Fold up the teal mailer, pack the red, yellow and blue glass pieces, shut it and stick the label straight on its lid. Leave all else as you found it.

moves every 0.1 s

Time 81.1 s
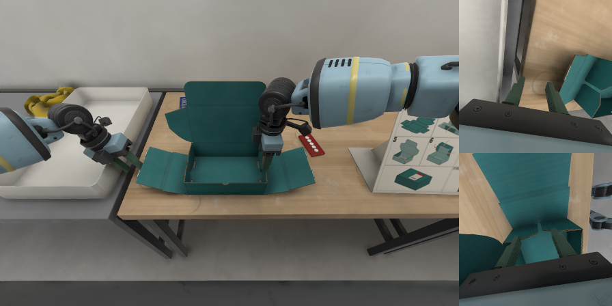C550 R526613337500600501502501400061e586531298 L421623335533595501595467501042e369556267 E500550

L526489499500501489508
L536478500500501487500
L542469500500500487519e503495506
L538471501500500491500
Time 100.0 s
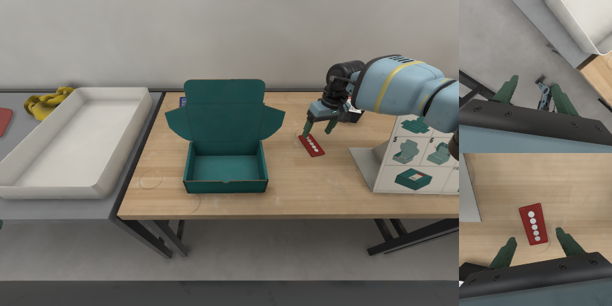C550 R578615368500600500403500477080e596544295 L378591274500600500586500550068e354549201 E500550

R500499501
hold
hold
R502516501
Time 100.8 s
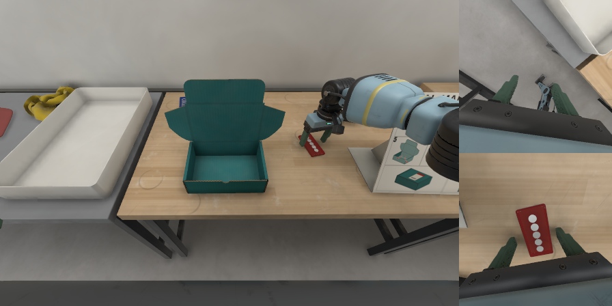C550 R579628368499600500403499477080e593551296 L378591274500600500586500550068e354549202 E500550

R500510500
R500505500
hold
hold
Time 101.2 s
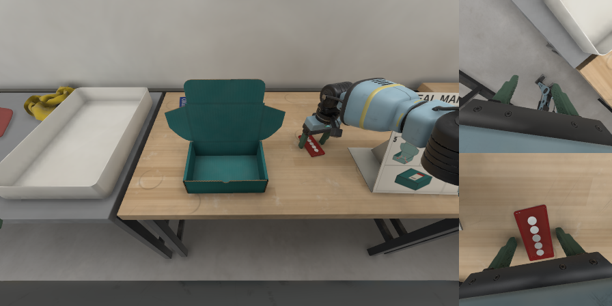C550 R579630368499600500403499477080e592553296 L378591274500600500586500550068e354549202 E500550

R500499500500500500496
hold
R500500500500500500496
hold
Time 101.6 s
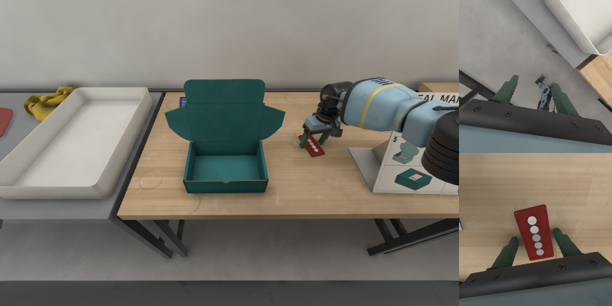C550 R579630368499600500403499476072e592553296 L378591274500600500586500550068e354549202 E500550

R500500500500500500496
hold
R500500500500500500496
hold
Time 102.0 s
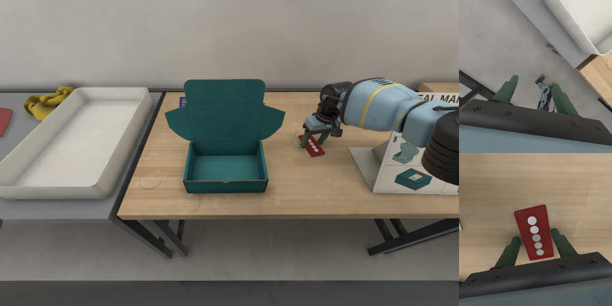C550 R579630368499600500403499476064e592553296 L378591274500600500586500550068e354549202 E500550

R500500500500500500496
hold
R500500500500500500496
hold
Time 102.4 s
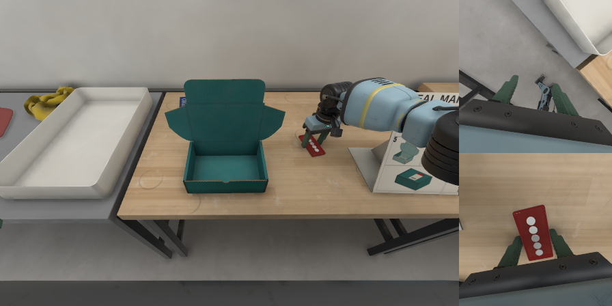C550 R579630368499600500403499476056e592553296 L378591274500600500586500550068e354549202 E500550

R500500500500500499496
hold
R500500500500500500500
hold
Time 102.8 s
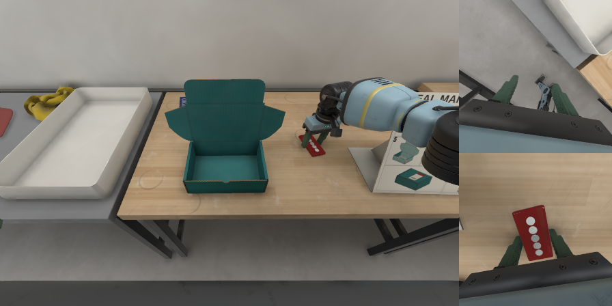C550 R579630368500600500403500476055e592553296 L378591274500600500586500550068e354549202 E500550

R500500500500500500496
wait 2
R500490500
R500480498500499500500
R495469488500493500500e520474492
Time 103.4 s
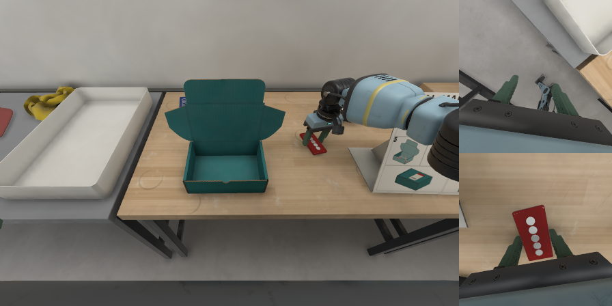C550 R579626368500600500403500476055e594550295 L378591274500600500586500550068e354549202 E500550

R489463476500487500500
R484459468500483500500
R479459464499480500500
R472462462499478500500
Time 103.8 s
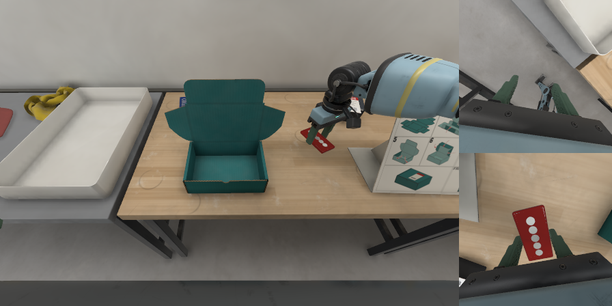C550 R572610356500600501411501454055e606537289 L378591274500600500586500550068e354549202 E500550

R466466461499476500500
R460474461499477501500
R455481462499480501500e498486499
R452488464500482500500e490486504
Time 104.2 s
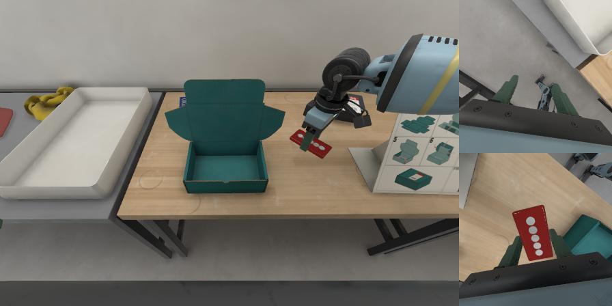C550 R556598339500600500431500428055e609529286 L378591274500600500586500550068e354549202 E500550

R449491465500483500500e484489509
R446494469500482500500e477493513
R445500473499480500500e470497517
R442503482499479501500e462499519
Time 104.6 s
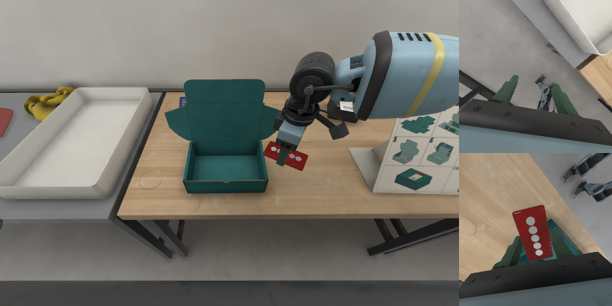C550 R533596326500600501453501412055e600526291 L378591274500600500586500550068e354549202 E500550

R441507491499479501500
R441510500500479500500
R441512507500480500500
R442514513500481501500
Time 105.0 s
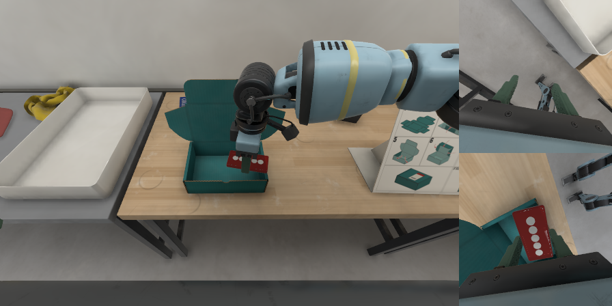C550 R508600325500600499483500402055e578530299 L378591274500600500586500550068e354549202 E500550

R444516517501482501500
R459513514501487500500
R482506507
R498500503
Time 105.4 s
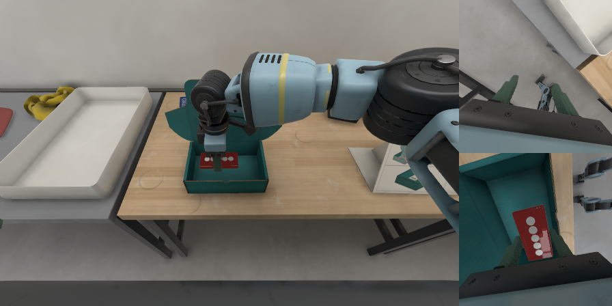C550 R491606330501600500501500400055e561536302 L378591274500600500586500550068e354549202 E500550

hold
hold
hold
R500517502
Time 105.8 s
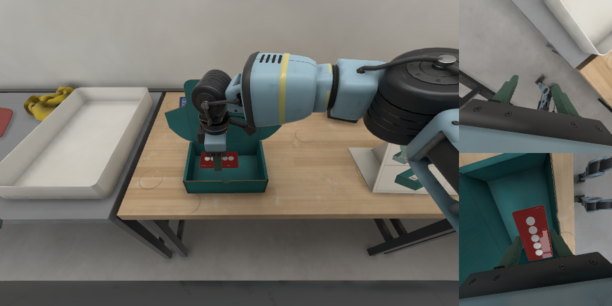C550 R491606330500600500501500400055e561536302 L378591274500600500586500550068e354549202 E500550

R500535503e495517501
R500544501e494522501
R499540501500500501500e496521500
R500532500
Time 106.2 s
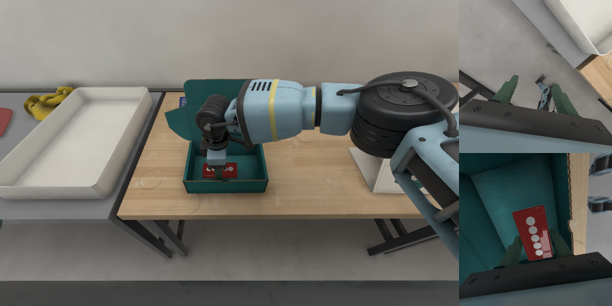C550 R491622331500600500501500400055e558544302 L378591274500600500586500550068e354549202 E500550

R500522500
R500513500
R500508500500500500513
R500504500
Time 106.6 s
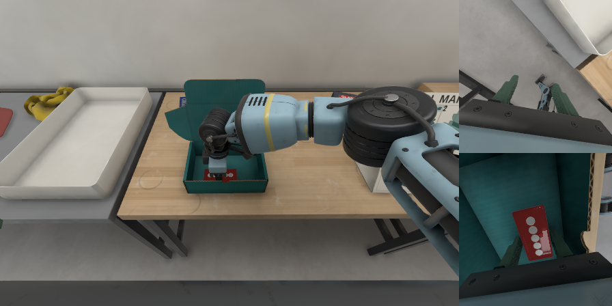C550 R491629331499600500501500400057e557549302 L378591274500600500586500550068e354549202 E500550

hold
hold
hold
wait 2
R500478500
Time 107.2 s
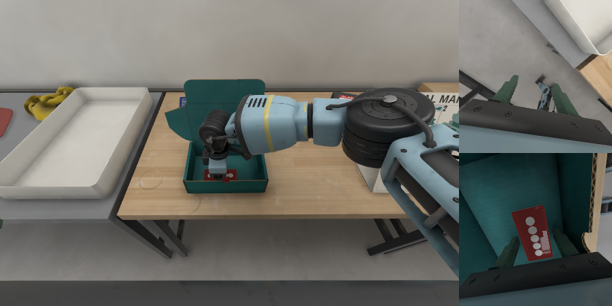C550 R491629331500600499501499400068e557549302 L378591274500600500586500550068e354549202 E500550

R500455500
R501445501
R503450498500498500503 L500500500
R513456487500488500500
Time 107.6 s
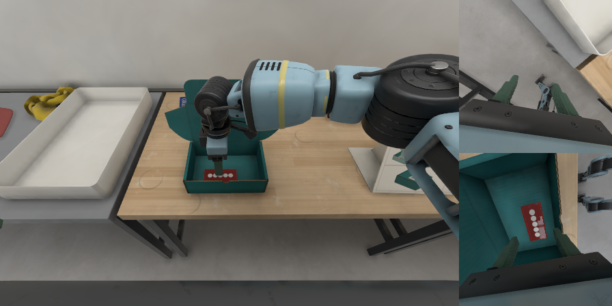C550 R492607330499600500504500400071e561537302 L378591274500600500586500550068e354549202 E500550

R525464476500478499500
R531468471500473499500
R532468470499472500504e538478491
R532469470499472500500
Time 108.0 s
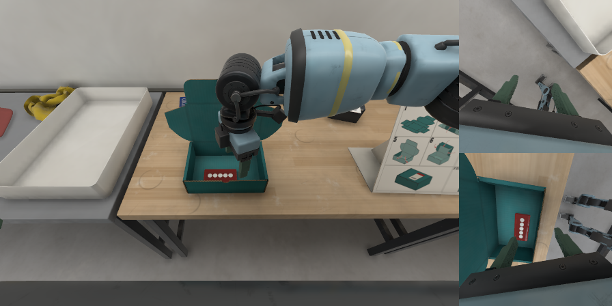C550 R505592318500600500542500409075e576527299 L378591274500600500586500550068e354549202 E500550

R531469470499471500500
R532469470500471500500
R531469470500472500504
R531468470499472499500
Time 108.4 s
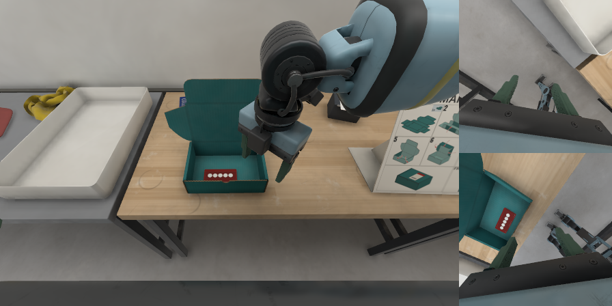C550 R518578305499600501576501435079e592521293 L378591274500600500586500550068e354549202 E500550

R531468470499472499500e533487480
R532468470499472500500e532489478
R532469470499472500504e532492477
R531470470499472499500e529493477
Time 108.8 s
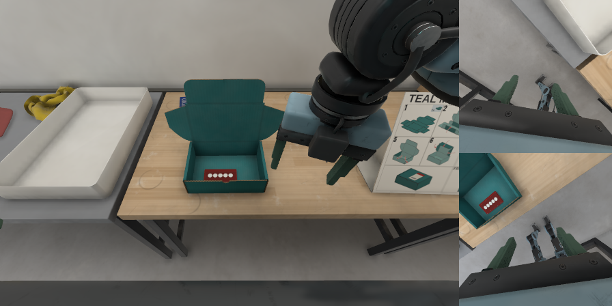C550 R532565292499600501596501471083e606517284 L378591274500600500586500550068e354549202 E500550

R529470473499473499500
R518482483499483500500
R506494494
hold
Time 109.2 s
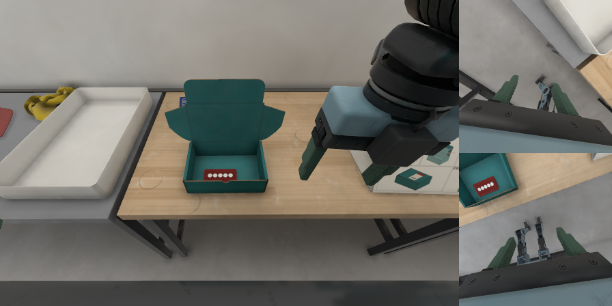C550 R538559286499600500600501491083e614515277 L378591274500600500586500550068e354549202 E500550

hold
R500500500
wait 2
R500499499
hold
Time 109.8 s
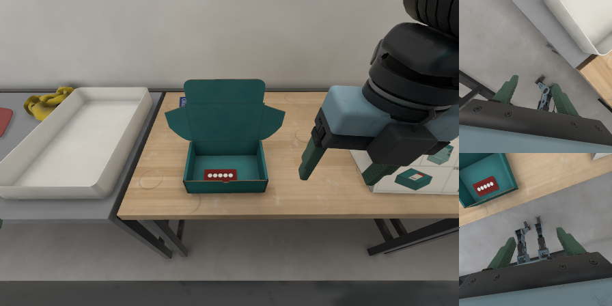C550 R538558286499600500600500491083e614515277 L378591274500600500586500550068e354549202 E500550

hold
hold
hold
B500498500
B500496500
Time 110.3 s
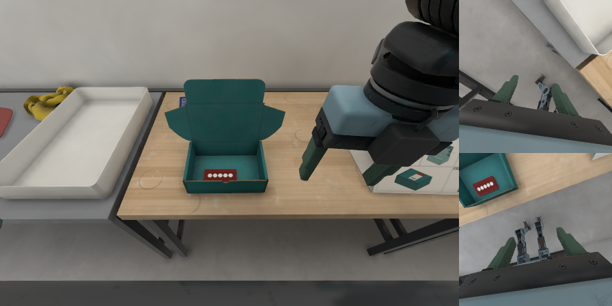C550 R538558286500600500600500491083e614515277 L378591274500600500586500550068e354549202 E500550

B501494501
B501493501
B501491502
B501489502
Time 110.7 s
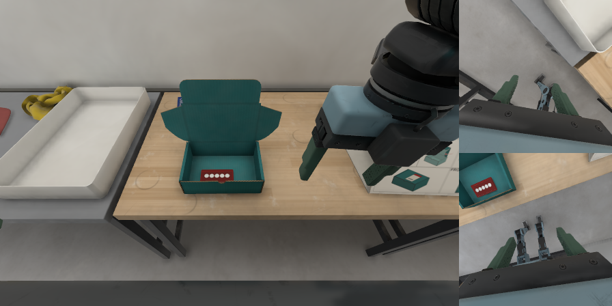C550 R538558286500600500600500491083e613515277 L378591274500600500586500550068e353549202 E500550

B501487502
B501485502
B502483502
B502481502
